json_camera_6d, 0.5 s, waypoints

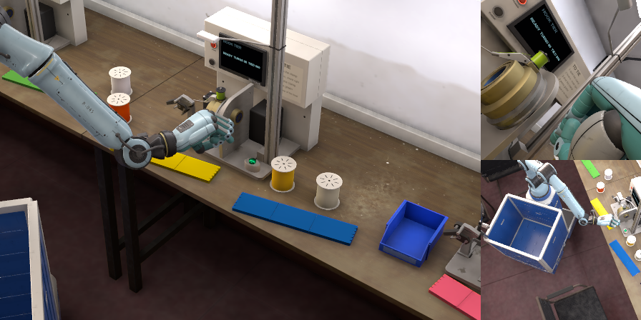R -29 -51 1979, 74 34 58, 51 -85 -14, 0, tips 25 52 95, 21 56 148, 7 52 89, -12 48 78, -27 46 71. Camera 1305, 2 -78 -62
{"arm": {"position": [-0.029, -0.051, 1.979], "rotation": [-0.446, -0.402, 0.799, 0.508, -0.849, -0.144], "gripper": 0.000, "thumb": [0.025, 0.052, 0.095], "index": [0.021, 0.056, 0.148], "middle": [0.007, 0.052, 0.089], "ring": [-0.012, 0.048, 0.078], "little": [-0.027, 0.046, 0.071]}}

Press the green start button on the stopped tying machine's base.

{"arm": {"position": [0.028, -0.011, 2.018], "rotation": [-0.465, -0.451, 0.762, 0.545, -0.824, -0.155], "gripper": 0.000, "thumb": [0.026, 0.053, 0.096], "index": [0.021, 0.056, 0.149], "middle": [0.007, 0.052, 0.089], "ring": [-0.012, 0.048, 0.078], "little": [-0.026, 0.046, 0.071]}}
